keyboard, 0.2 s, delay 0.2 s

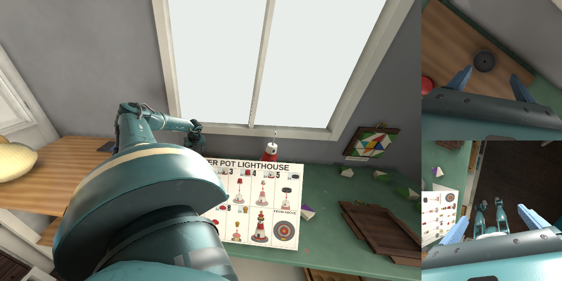R 383 141 -29, 0 100 0, 42 0 -91, 110. L -99 494 685, -10 94 33, 96 0 28, 84. Base. Head 65 31. Camera 583, 0 52 85, 100 0 0

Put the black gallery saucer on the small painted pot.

L> a1 f1 w1
